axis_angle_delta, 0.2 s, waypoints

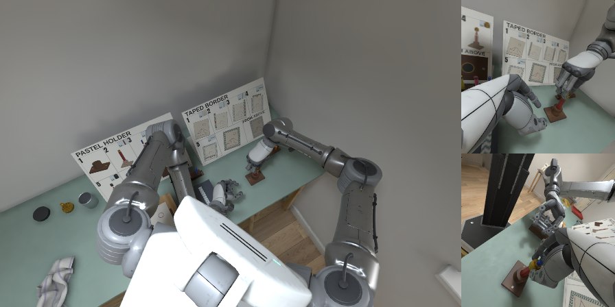R 553 -2 112, 0 0 -100, -78 63 0, 17, tips 16 33 134, 25 67 135, 6 65 135, -10 43 67. L 431 53 112, 49 -59 -64, -76 -64 0, 13, tips 15 -30 134, 17 -71 136, 7 -47 80, -11 -43 71. Base. Camera 57 -23 1139, 46 13 -88, 28 -96 0

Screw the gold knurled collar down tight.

right position: 0.0 0.0 0.0; rotation: 0.00 -0.01 -1.00 11.8; gripper: 0.2; thumb: 0.1 1.3 -0.4; index: -0.1 -0.6 -0.2; middle: 0.0 -0.7 -0.3; ring: 0.0 0.0 -0.1
left position: 0.0 0.0 0.1; rotation: -0.03 -0.09 1.00 0.6; gripper: 1.2; thumb: 0.0 0.0 0.0; index: 0.0 0.0 0.0; middle: 0.1 0.1 -0.1; ring: 0.0 -0.1 -0.1
base: 0.0 0.0 0.0
